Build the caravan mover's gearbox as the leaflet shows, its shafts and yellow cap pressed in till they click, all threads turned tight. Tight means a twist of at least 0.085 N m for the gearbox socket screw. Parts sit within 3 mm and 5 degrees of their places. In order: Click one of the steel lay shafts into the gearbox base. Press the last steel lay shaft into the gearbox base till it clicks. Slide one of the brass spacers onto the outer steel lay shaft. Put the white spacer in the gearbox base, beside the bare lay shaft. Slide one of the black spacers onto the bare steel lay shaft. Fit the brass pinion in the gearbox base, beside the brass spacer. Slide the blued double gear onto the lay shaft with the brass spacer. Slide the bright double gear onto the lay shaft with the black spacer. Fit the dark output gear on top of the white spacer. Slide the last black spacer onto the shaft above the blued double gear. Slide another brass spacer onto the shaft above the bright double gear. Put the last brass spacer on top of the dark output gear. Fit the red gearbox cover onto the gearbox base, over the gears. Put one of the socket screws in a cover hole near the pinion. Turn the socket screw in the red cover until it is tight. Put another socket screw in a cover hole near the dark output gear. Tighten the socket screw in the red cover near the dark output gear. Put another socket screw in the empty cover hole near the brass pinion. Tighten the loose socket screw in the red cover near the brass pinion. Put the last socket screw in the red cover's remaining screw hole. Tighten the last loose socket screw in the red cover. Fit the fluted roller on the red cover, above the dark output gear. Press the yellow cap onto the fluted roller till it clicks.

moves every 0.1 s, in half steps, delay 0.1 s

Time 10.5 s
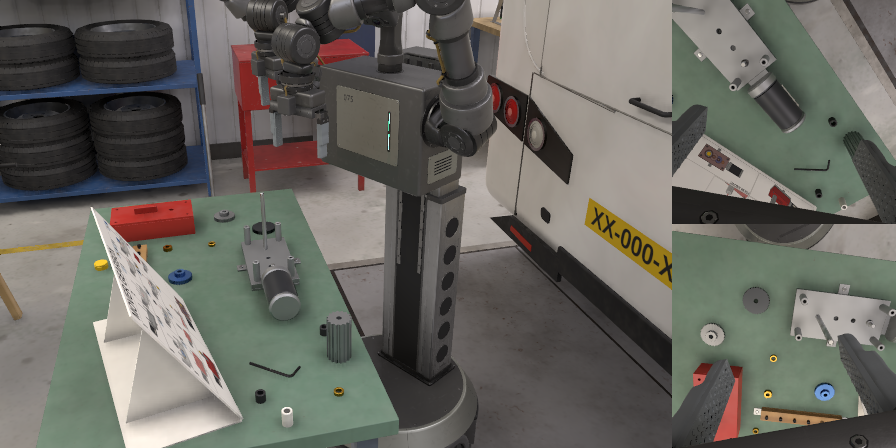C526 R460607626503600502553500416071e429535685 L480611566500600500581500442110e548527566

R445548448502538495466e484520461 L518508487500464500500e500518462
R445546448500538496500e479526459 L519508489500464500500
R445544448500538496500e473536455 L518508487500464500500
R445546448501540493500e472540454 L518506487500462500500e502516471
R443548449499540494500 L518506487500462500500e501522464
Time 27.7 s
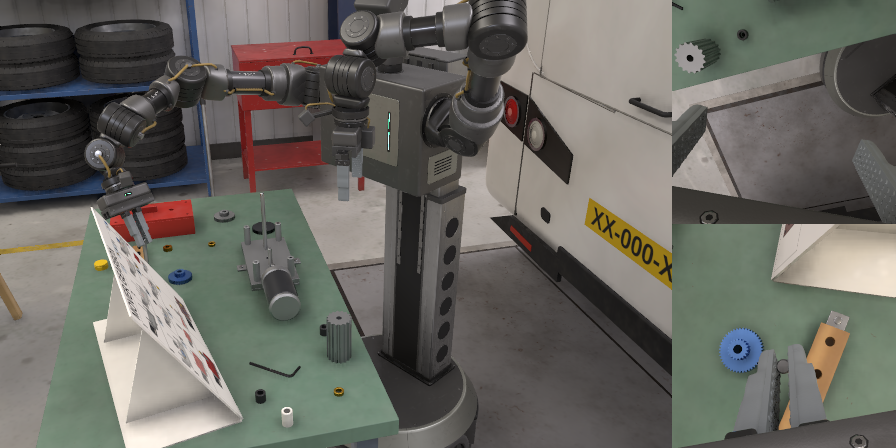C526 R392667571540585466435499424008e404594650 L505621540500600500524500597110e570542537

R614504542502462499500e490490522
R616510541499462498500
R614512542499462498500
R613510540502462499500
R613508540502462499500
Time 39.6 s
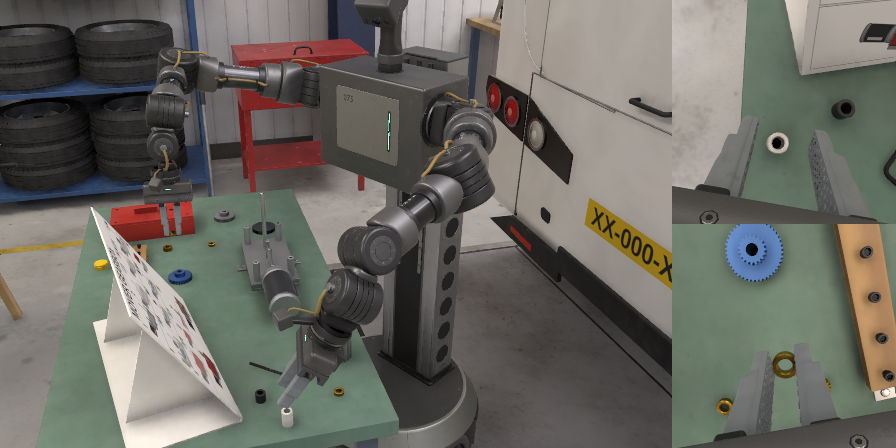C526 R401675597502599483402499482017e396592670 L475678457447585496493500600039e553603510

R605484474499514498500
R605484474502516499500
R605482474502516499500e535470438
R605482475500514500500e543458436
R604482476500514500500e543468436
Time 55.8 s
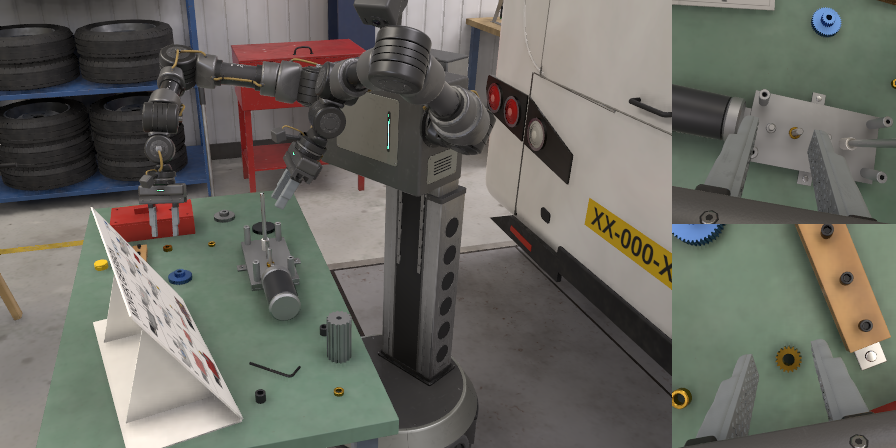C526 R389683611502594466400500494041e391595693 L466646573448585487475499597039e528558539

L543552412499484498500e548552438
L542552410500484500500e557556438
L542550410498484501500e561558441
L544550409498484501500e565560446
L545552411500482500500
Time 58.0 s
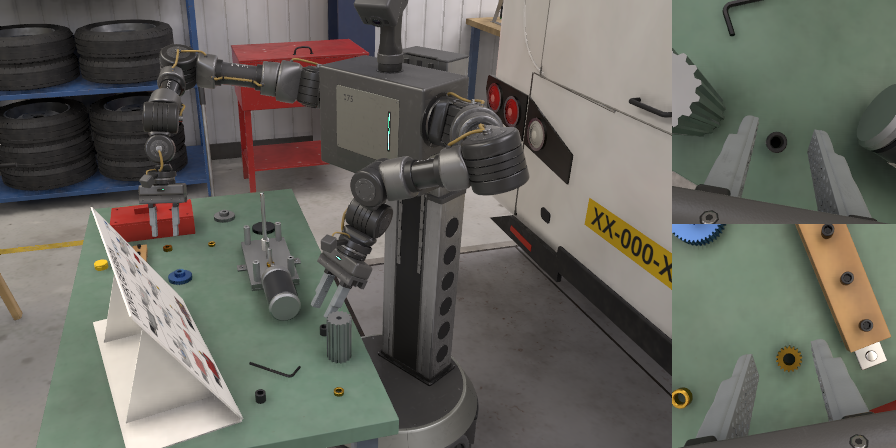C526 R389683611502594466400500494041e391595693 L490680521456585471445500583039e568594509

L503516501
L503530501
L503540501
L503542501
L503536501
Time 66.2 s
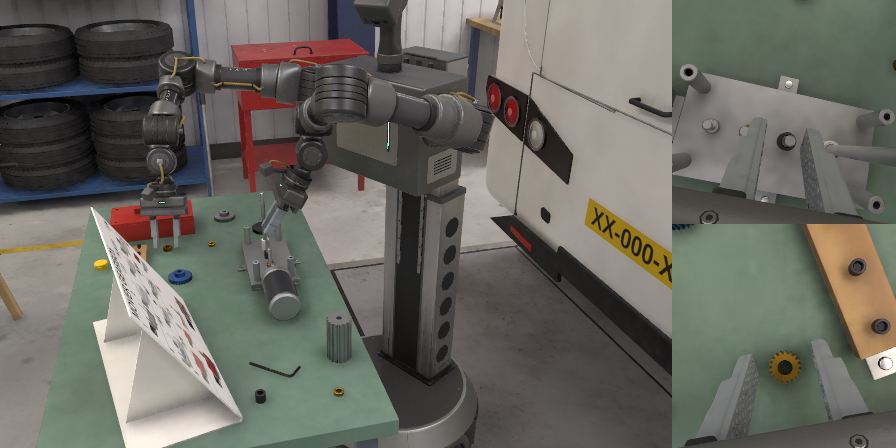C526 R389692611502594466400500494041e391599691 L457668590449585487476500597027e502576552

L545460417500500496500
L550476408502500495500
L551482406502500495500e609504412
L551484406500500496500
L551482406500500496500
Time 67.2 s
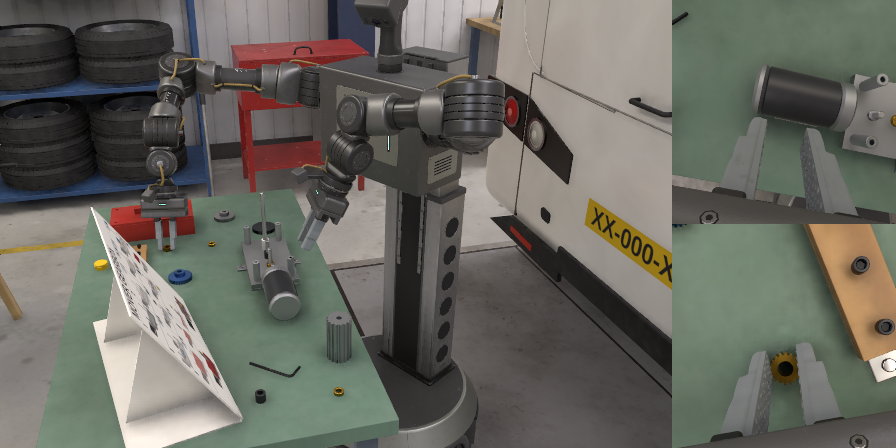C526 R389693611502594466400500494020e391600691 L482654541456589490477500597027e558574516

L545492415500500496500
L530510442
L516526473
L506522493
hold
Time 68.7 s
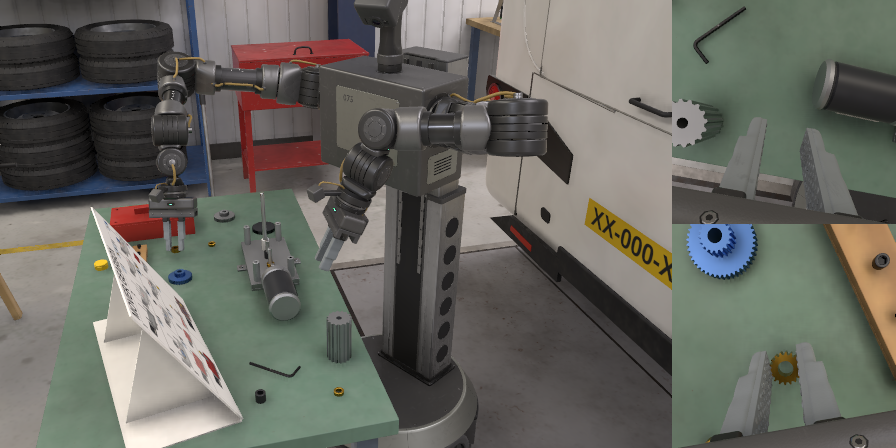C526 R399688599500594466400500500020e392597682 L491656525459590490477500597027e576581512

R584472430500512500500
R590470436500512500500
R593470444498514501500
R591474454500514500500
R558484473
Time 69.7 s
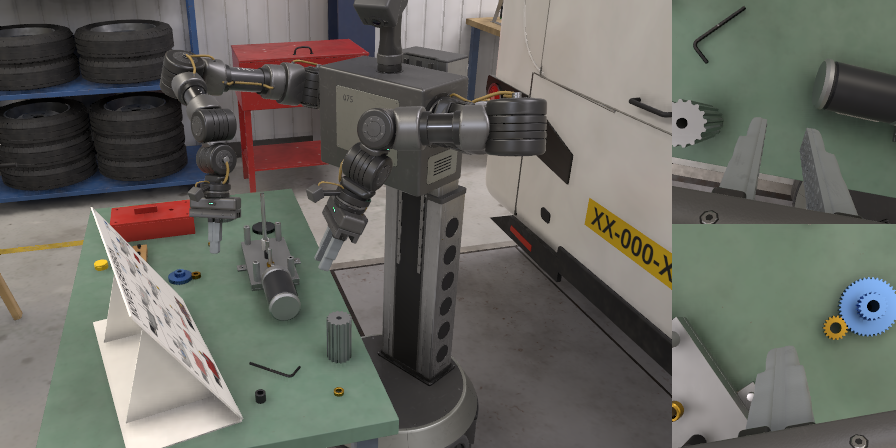C526 R426678580495594467401500514000e403590653 L490656526459591490477500597027e576581512

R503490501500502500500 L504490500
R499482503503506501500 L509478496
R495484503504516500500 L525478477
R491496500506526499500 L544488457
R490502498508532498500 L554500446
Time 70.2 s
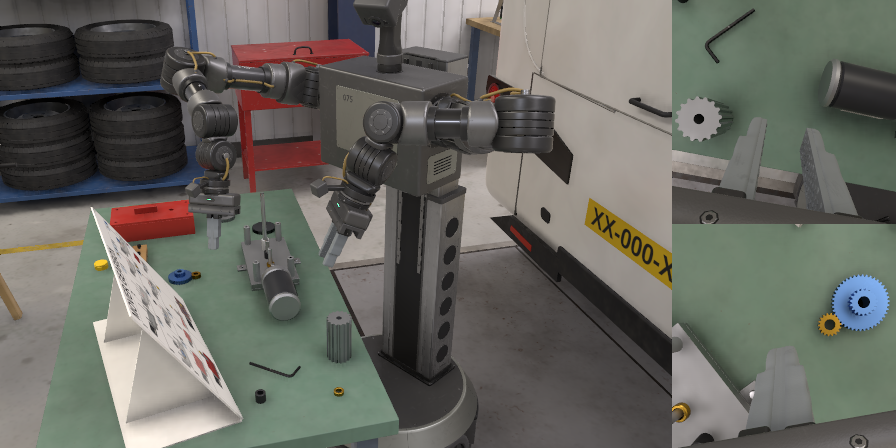C526 R425676580493595469403500522000e404588652 L494652522459591490477501597027e579580513

R490504498510534498540 L553508447
R488504499509534496540 L535518466
R487506501509534496540 L514524487
R486506502509534496540 L502518499
R487504501508534494529 L501508502
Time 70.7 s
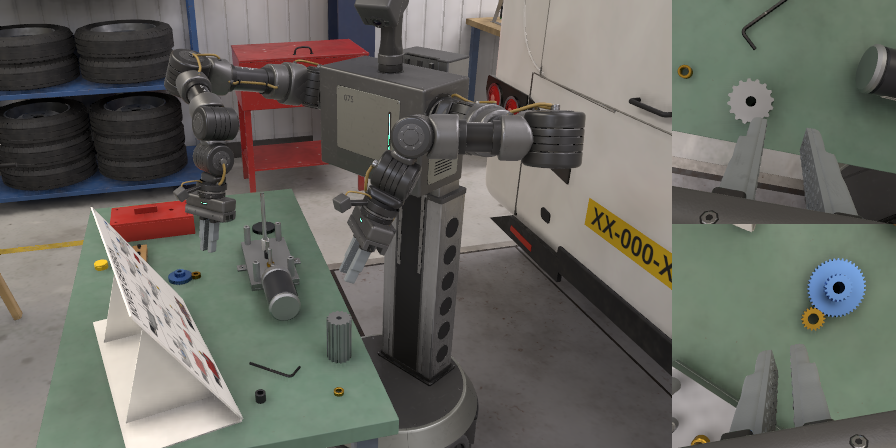C526 R422677579488597480414500551019e408588646 L503655513459591490477500597027e592586513

R489504501508534494500
R491504500508534494500
R492504502508534494500e518498476
R488506503506534493500e518488481
R487506501506534493500
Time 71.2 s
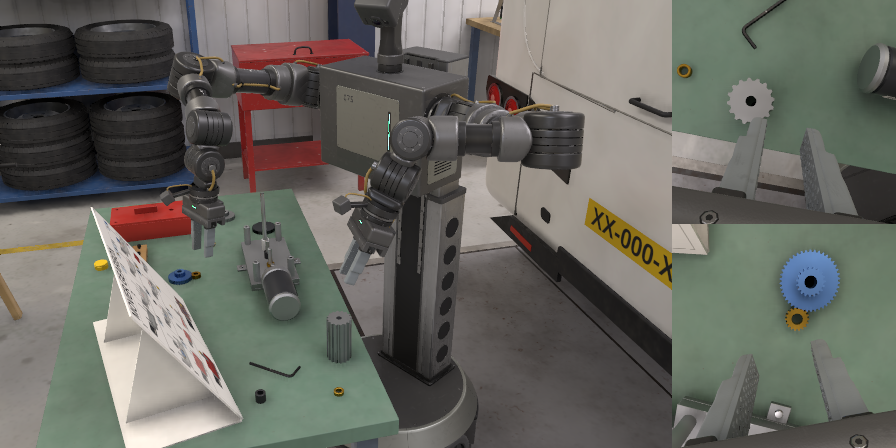C526 R419678579490599492435500576041e411589641 L503656513459591490477500597027e592586512

R489506501506534493500
R490508502505534491500
R490510502505534491500e508510488
R490514502505532491500e509508487
R492516502503530492500e506514489
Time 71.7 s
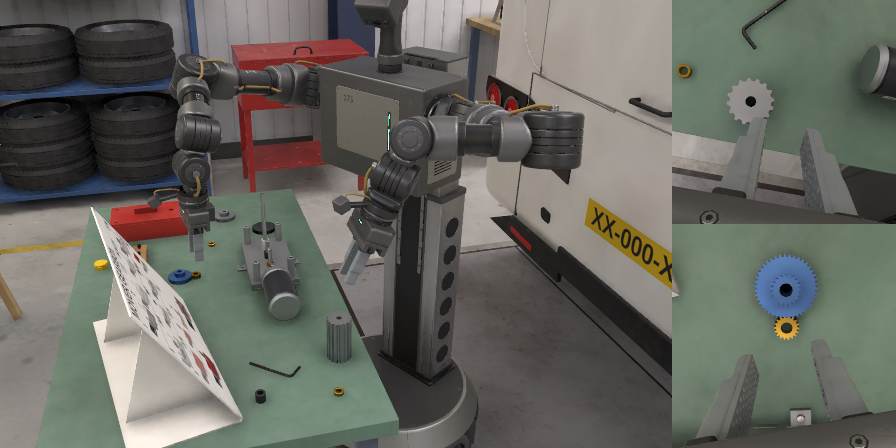C526 R415680578496600499462500592041e413590638 L502656513459591490477500597027e592586512

R495522503502522495500
R497522503501514497500
R499516503
R501506502500502500500
hold
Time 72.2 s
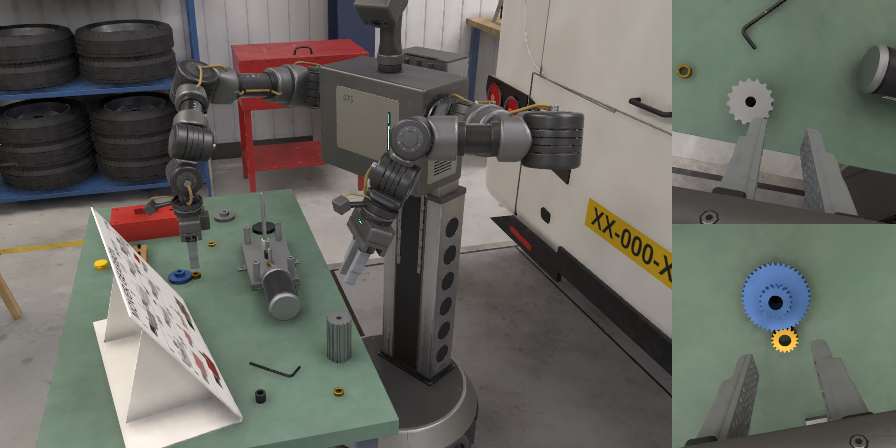C526 R414684578500600500476500597041e413593637 L502656513459591490477500597027e592586512

hold
R502514504
R500528504
R500538504 L501500502
R499538503
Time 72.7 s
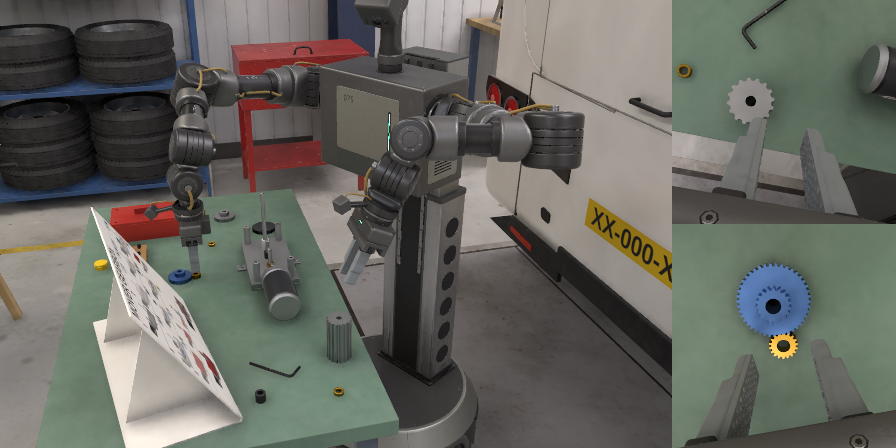C526 R414688579500600501476499597041e413595637 L503656513459591490477500597027e592586512

R502530504
R503518501
R503510503
hold
hold
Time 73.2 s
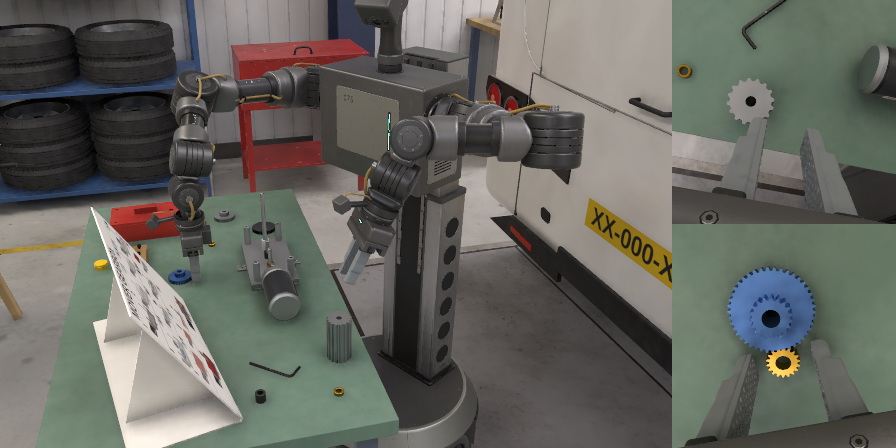C526 R414694579500600501476499597041e413600636 L503656513459591490477500597027e592586512

R501500502500500500460
hold
hold
hold
hold
hold
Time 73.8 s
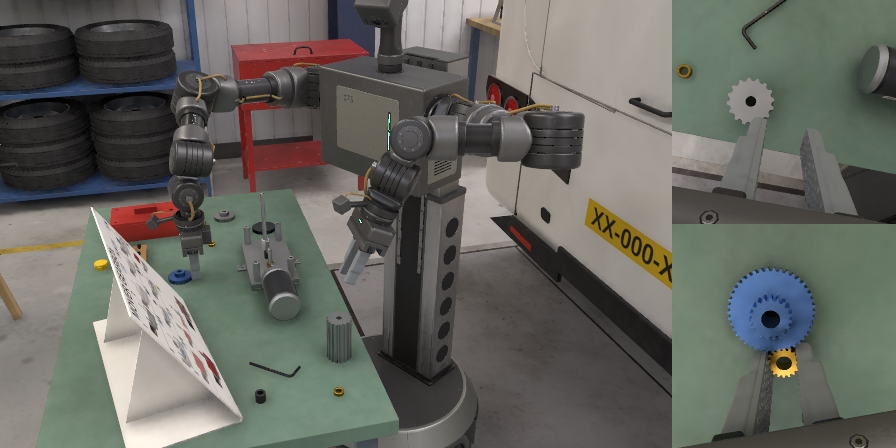C526 R414694579500600501476499597018e413600636 L503656513459591490477500597027e592586512

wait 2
R503482501
R507464501498496501500
R522446501497486499500
R539440499499476498500
R552448498502468499500
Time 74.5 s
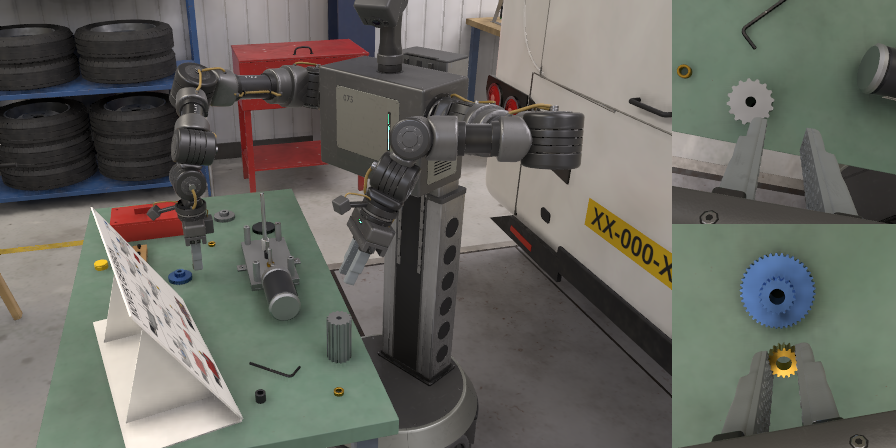C526 R417685578500600499469501595018e413595637 L502656513459591490477500597027e592586512

R557464495502464499500
R559474495500464500500
R559478495500464500500
R558476497500462500500e527474481
R560476496500462500500e528474480
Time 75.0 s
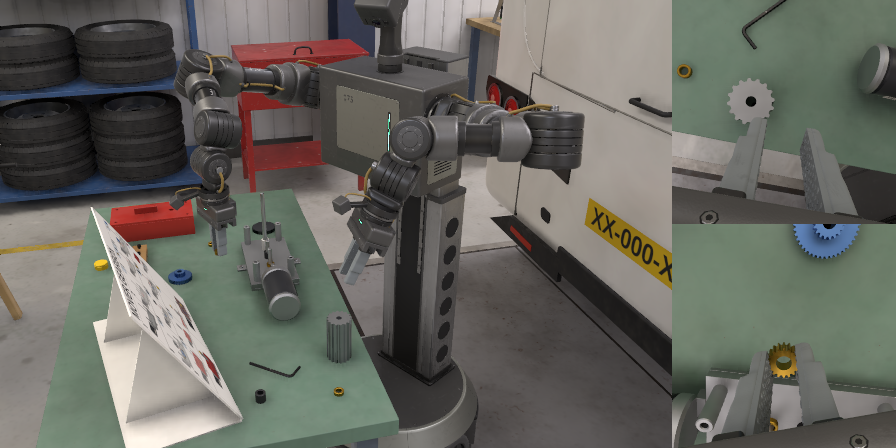C526 R432676577500600500440500580018e417586635 L503656513459591490477500597027e592586512

R558476497500464500500e526478484
R560478496500464500500e527480483
R558478497500464500500
R560482496502464499500
R560488496499464498500
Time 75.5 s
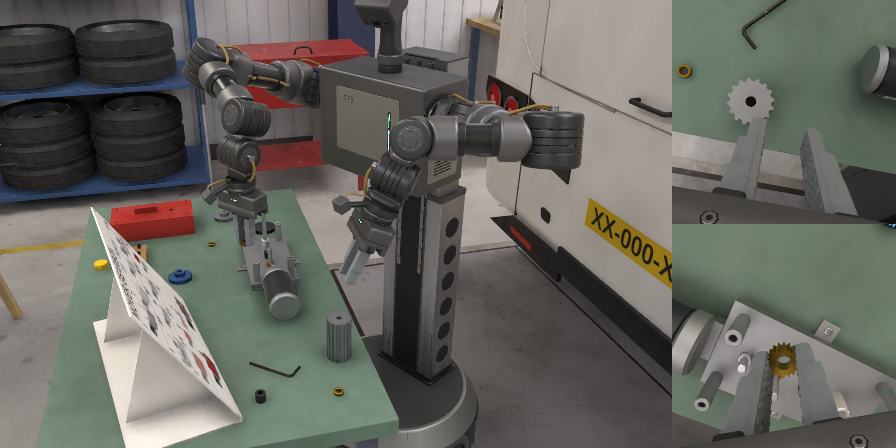C526 R447670576500600500417500555018e425579631 L503656513459591490477500597027e592586512

R560502496499464498500
R552528498500468500500
R542552500500472500500
R525556502500484500500
R510546502500494500500
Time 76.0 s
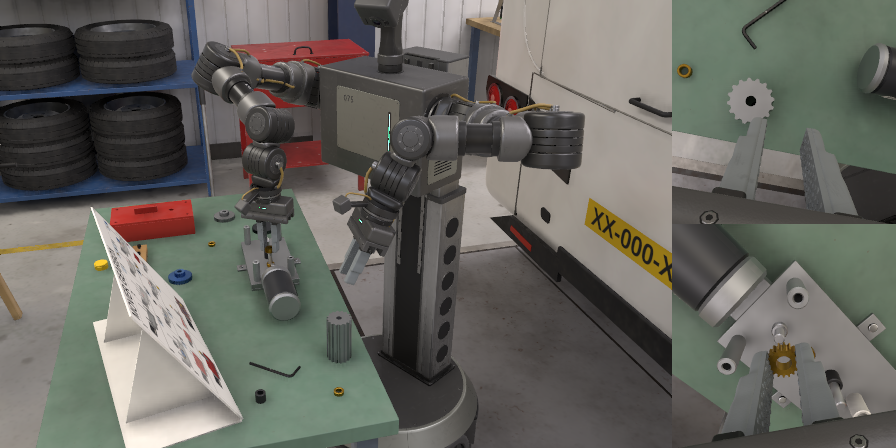C526 R460676575500600500404500529018e431580625 L503656513459591490477500597027e592586512

R503526501
hold
hold
hold
R502508504
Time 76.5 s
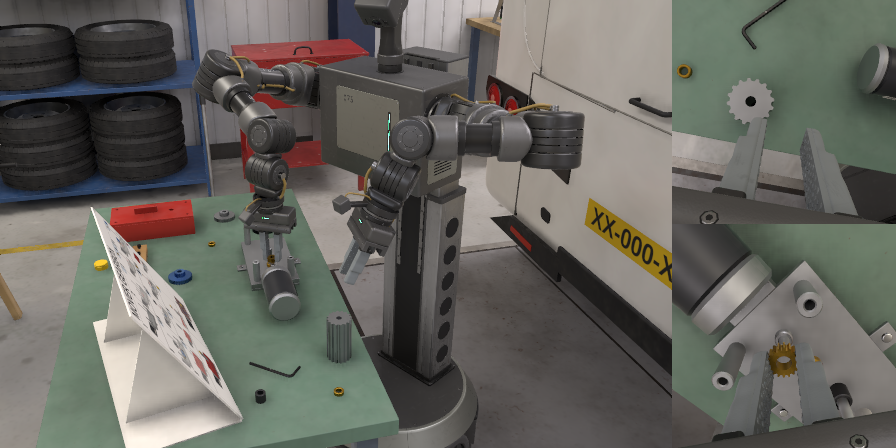C526 R461680575500600500404500528018e432584623 L503656513459591490477500597027e592586512

R502516504
R502518504
R503516501
R503518501
R502520504
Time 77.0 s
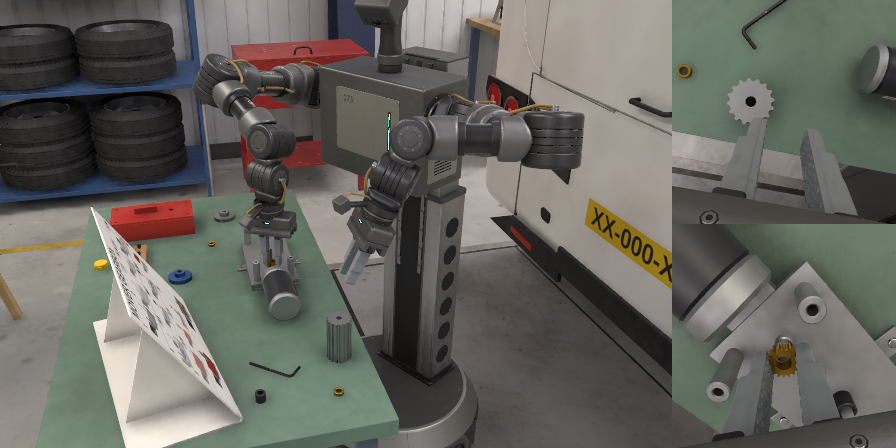C526 R461684575500600500404500528018e431587622 L503656513459591490477500597027e592586512

R502518504
R502514504
R502510504
hold
hold
R501500502
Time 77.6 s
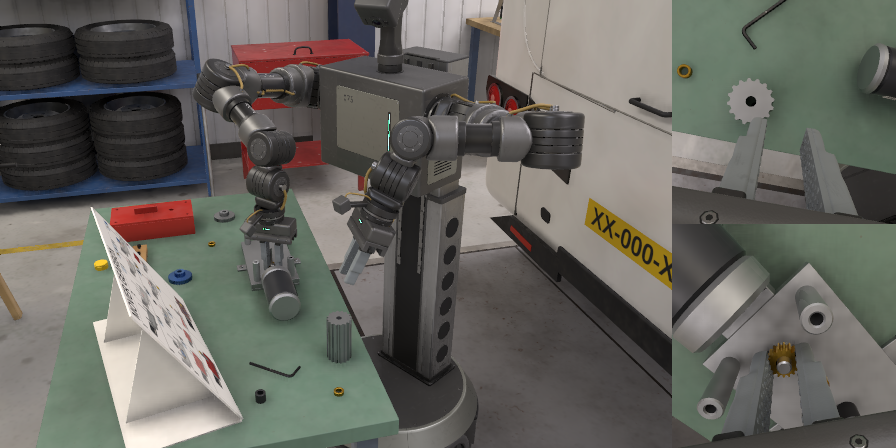C526 R461687575500600500404500528018e431589621 L503656513459591490477500597027e592586512

hold
hold
hold
R501502502500500500510
R502502504
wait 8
R501484502 L494490507
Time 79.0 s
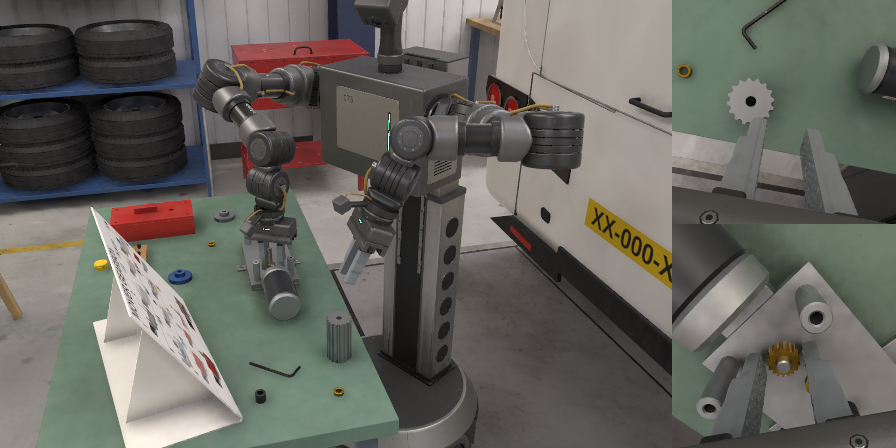C526 R461687575500600501404500528028e431590621 L503656513459591490477500597027e592586512

R499464503 L484484514501500502516
R489440505496494502500 L459494530499502503500
R476428511494488501516 L432510549499504503500
R455444517489478501500 L415518559499504503500
R435472521487470501500 L408520563499504503500e394490500
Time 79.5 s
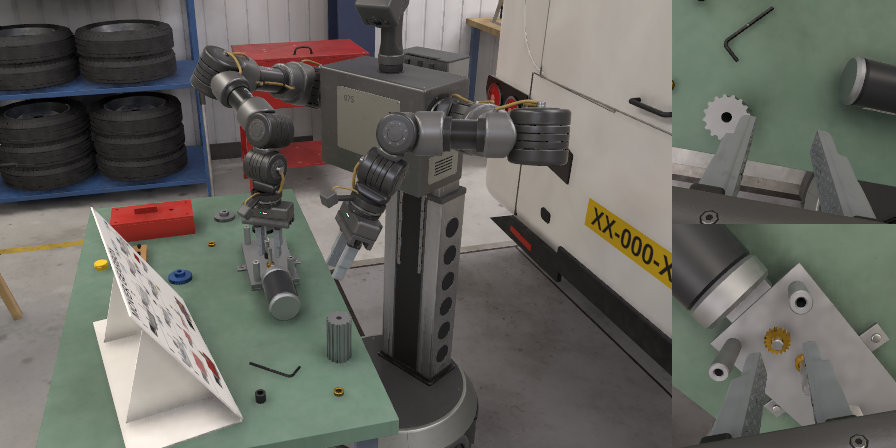C526 R458676575500600498403500524028e429581626 L494655518458590490478500597043e583584512

R429492526486466502500 L407522561499506503500
R433500531483466501500 L410522562500506504500
R438504538485466500500 L411520561500504504500
R441504543484466499500 L412520563500504504500
R445506552484466499500e442508589 L410520564500504504500e396510528
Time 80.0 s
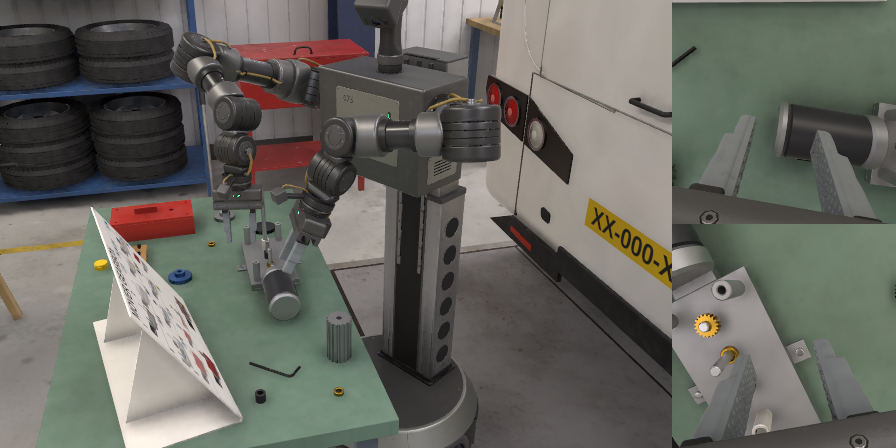C526 R441672582501599485400500494044e414578643 L469660534455589492482500598043e554583514

R449506561483466497500 L410522562500504504500e398510536
R455504569485466496500 L411520561498506505500
R461504578487466495500 L411520561
R466506588486466493500 L411520561500504504500
R472504597486466493500 L411520561500504504500
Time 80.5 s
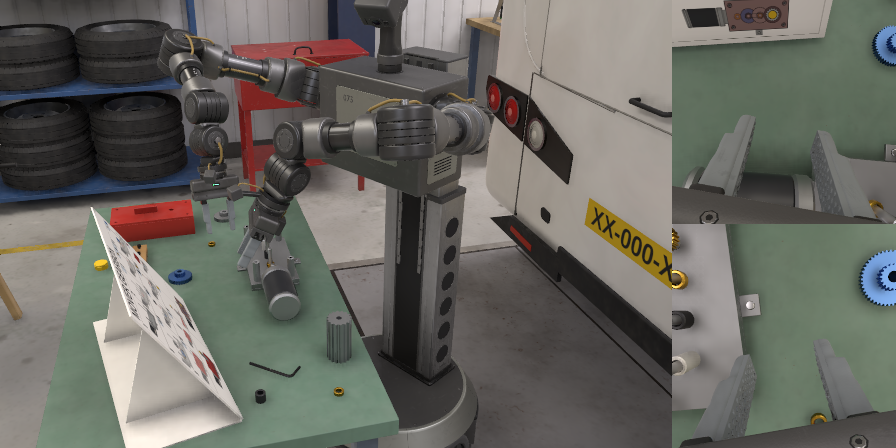C526 R427673599511596473407500463044e399581671 L445666550452588493486500599043e528586523

R480504604488468492500 L410522564498506505500
R488504607488470492500e491524628 L412520563
R493504609490472492500 L411520561500504504500
R496504610490474493500 L413520560500506504500
R498504609492474493500e513548619 L416524557500506504500
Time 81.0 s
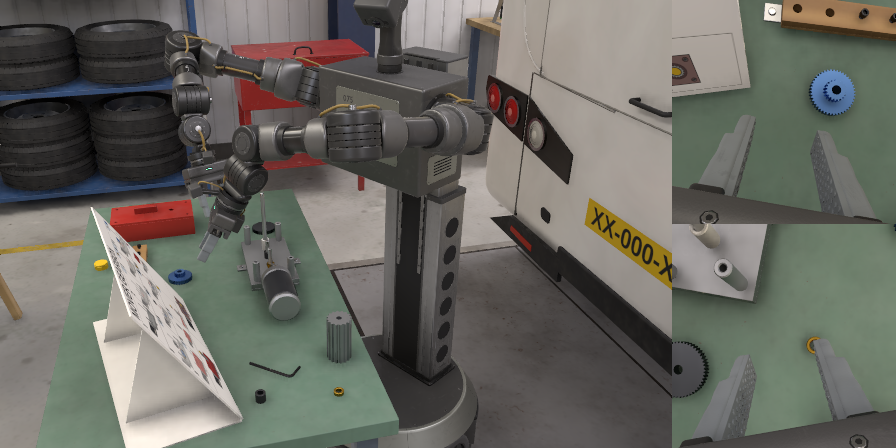C526 R421674626526590466421500438044e393588707 L420671566449586495490500600043e506593539

R498506609493472490500 L424526551500504504500
R497508607493474490500 L450532534
R496512597494476492500 L476536515
R501524564497484495500e515536542 L496522502
R501532530499492498500 L503508497
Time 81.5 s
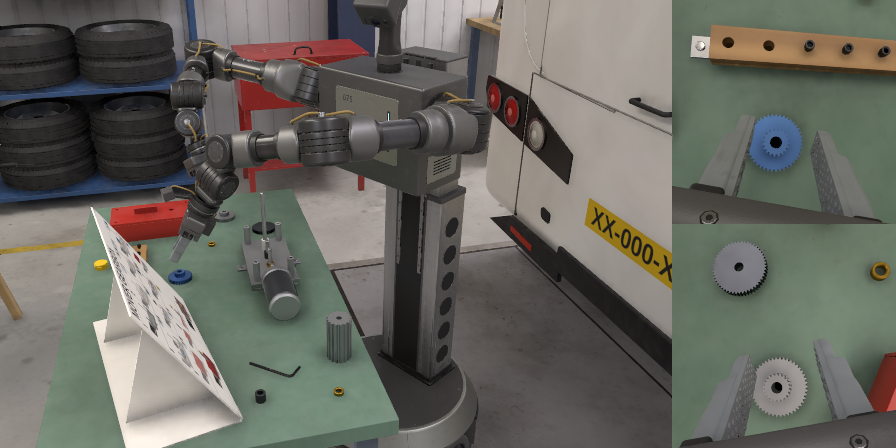C526 R420676654541585467438500422044e400599738 L403679577448585497493500600043e494601554

R501524511
hold
hold
hold
R503500501 L503514501
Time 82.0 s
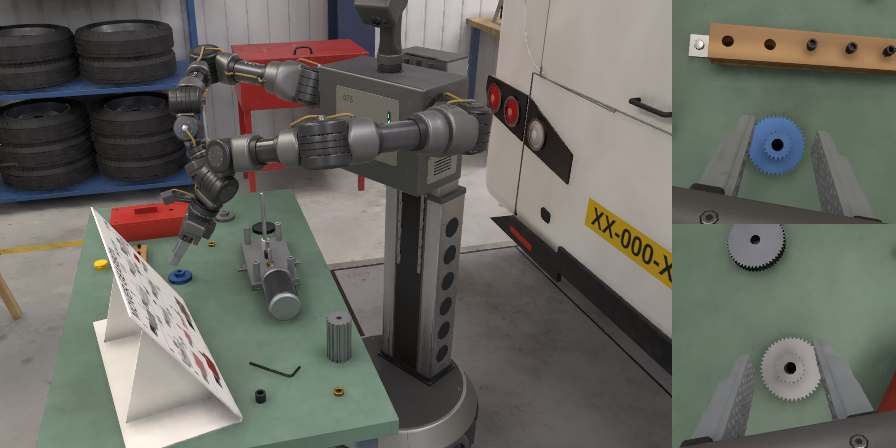C526 R420680658543585468441500419044e401603741 L403680577447585497493500600043e494602554

L503528501
L505538502
L505538502
L503530501
L503520501
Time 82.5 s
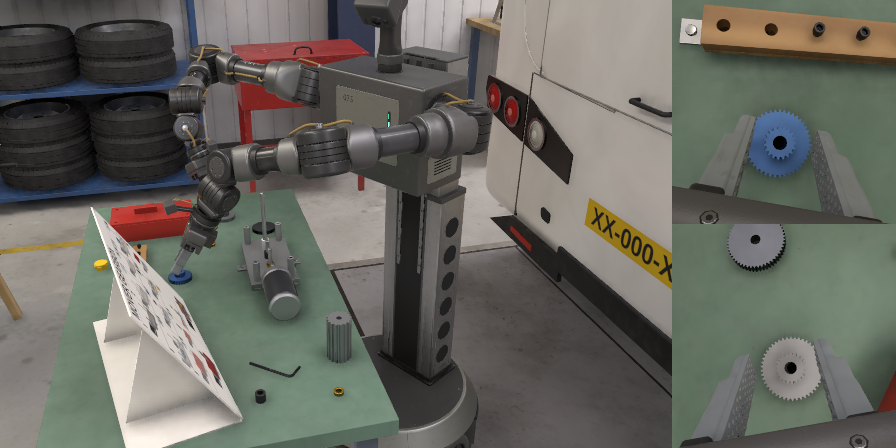C526 R420680658543585468441500419044e401603741 L403687577447585497493500600043e493607554

L503510501
hold
hold
L503500501498500501460
L503500501498500501460
L503500501500500500460
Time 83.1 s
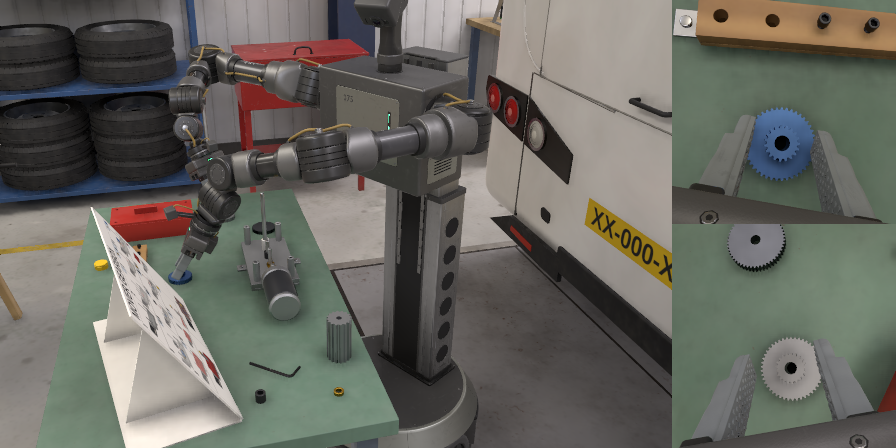C526 R420680658543585468441500419044e401603741 L403690577447585496493500600043e493609554

L503500501500500500468
hold
hold
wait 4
L504484500
L512466501e503472497
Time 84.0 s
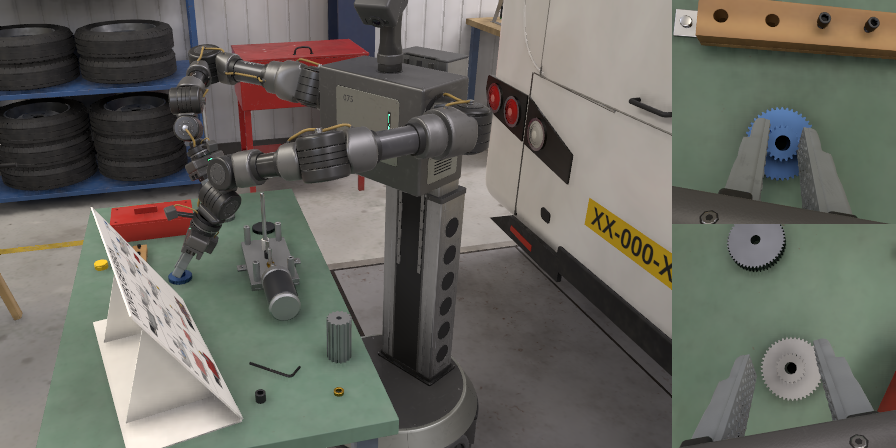C526 R420680658543585468441500419044e401603741 L404690577447585496493500600022e493609554

L537452505500496500500
L569448510500494500500
L585444511500494500500
L591446511500492500500
L594448512500490500500
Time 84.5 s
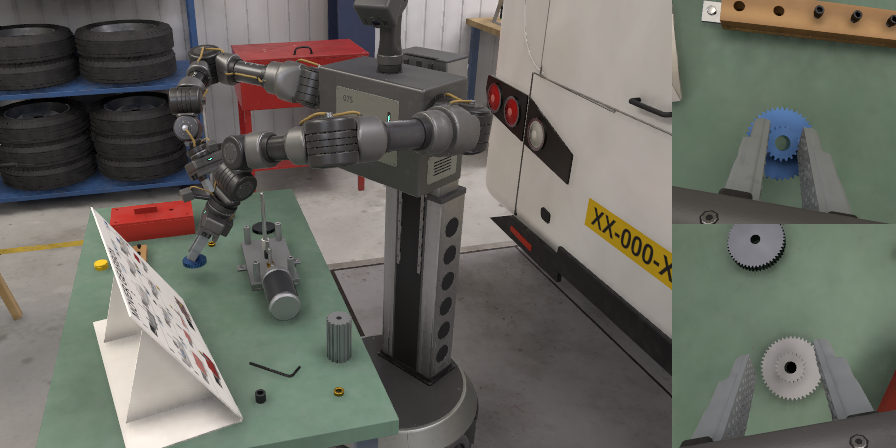C526 R420680658543585468441500419044e401603741 L415678578447585494490500599022e499598547

L594448514500492500500
L594448514502492499500
L596450513502490499500e531446486
L596458513499490498500e526444495
L594468512499492498500e523454498
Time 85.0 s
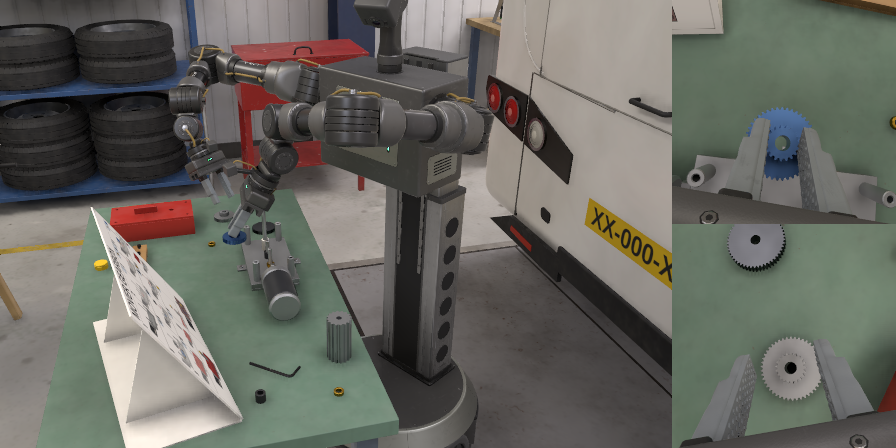C526 R420680658543585468441500419044e401603741 L440664581447584491482499598022e508584540

L576506511499494498500e509488496
L554544508500496500500e494520496
L531556505e486538498
L512546503500498500500
L503524503
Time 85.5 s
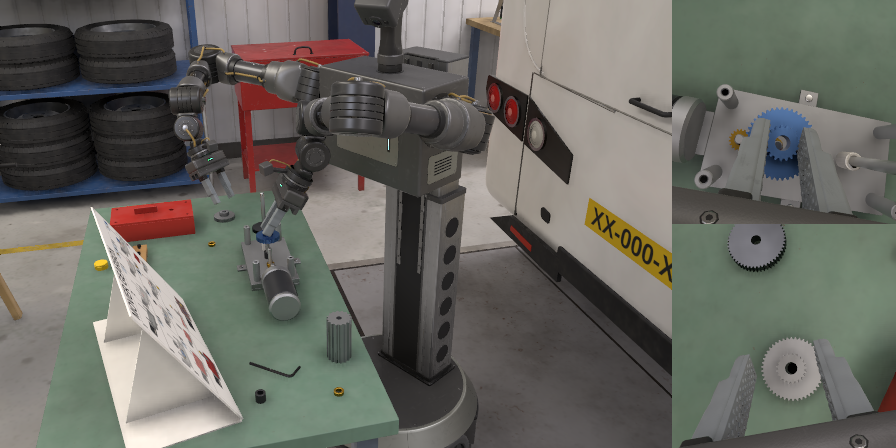C526 R420680658543585468441500419044e401603741 L457668583448584488477500597022e509582541

hold
hold
hold
hold
L503508503
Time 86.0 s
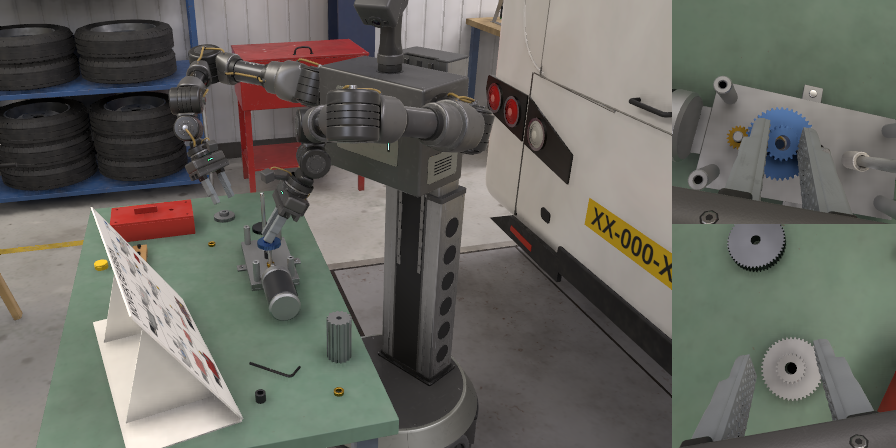C526 R420680658543585468441500419044e401603741 L457671583448584487476500597022e507584541

L504516505
L503522503
L503524501
L503536501
L503544503
